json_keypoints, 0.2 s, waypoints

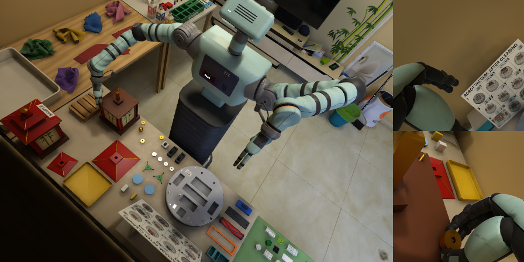R 371 -475 192, -1 -1 -100, 78 62 -1, 17, tips 12 24 104, 21 54 105, 6 53 105. L 364 292 640, 1 0 -100, -100 -1 -1, 81, tips 13 10 103, 18 -89 104, 3 -90 105. Base. Camera 816 234 1320, -51 -15 -85, -59 78 22
{"right": {"points": [372.7, -474.3, 312.1, 357.0, -486.5, 192.3, 385.9, -463.6, 191.9], "thumb": [11.6, 23.8, 104.1], "index": [21.0, 53.9, 105.3], "middle": [5.6, 52.7, 105.0]}, "left": {"points": [363.7, 292.7, 760.4, 314.1, 292.1, 640.1, 414.7, 292.7, 640.7], "thumb": [12.7, 10.4, 103.3], "index": [17.8, -89.0, 104.3], "middle": [3.5, -89.5, 105.2]}, "base": [0.0, 0.0, 0.000]}

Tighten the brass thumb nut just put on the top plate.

{"right": {"points": [371.0, -473.2, 311.3, 359.8, -475.8, 191.3, 381.4, -470.3, 191.2], "thumb": [13.9, 35.2, 101.1], "index": [19.4, 46.5, 103.2], "middle": [5.3, 47.5, 102.9]}, "left": {"points": [363.8, 292.6, 760.4, 314.3, 292.2, 640.1, 414.9, 292.8, 640.7]}, "base": [0.0, -0.1, 0.000]}
